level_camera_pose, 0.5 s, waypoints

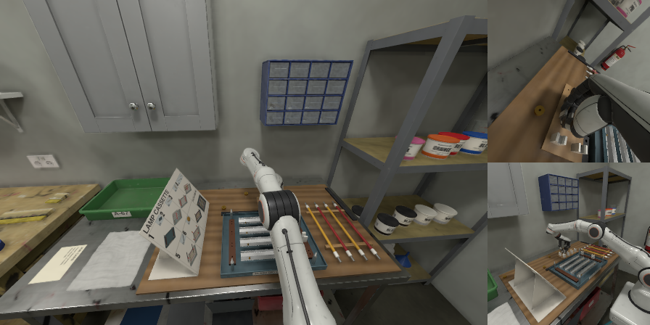R 162 623 772, 0 100 1, 100 0 1, 10, tips 22 51 176, 34 81 178, 10 82 177, -14 57 89, -30 57 80. Base. Head -5 28. Camera 680, 0 47 89, 100 0 0
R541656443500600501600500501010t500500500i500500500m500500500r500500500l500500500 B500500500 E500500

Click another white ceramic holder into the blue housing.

R531640428500600501600500501000t504534485i496481492m498482491r499501492l500502494 B500500501
